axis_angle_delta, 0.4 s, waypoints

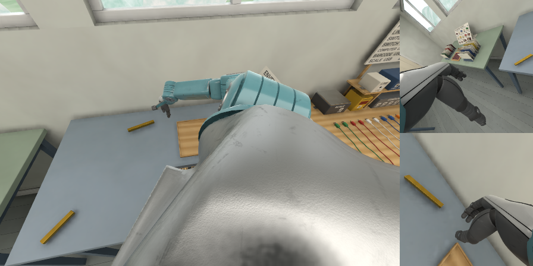R 431 -601 92, 0 0 -100, 74 -67 -1, 34, tips 15 22 124, 24 71 126, 6 71 126. L 407 309 380, 0 0 -100, -100 0 0, 96, tips 15 12 123, 21 -106 124, 4 -106 125. Base. Head -70 51. Camera 49 -72 686, 22 -60 -77, -94 -34 0

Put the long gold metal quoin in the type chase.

right position: 0.5 -0.3 -0.6; rotation: 0.00 0.00 1.00 0.5; gripper: 3.3; thumb: 0.0 0.0 0.0; index: 0.0 -0.1 0.0
left position: 0.0 0.0 0.0
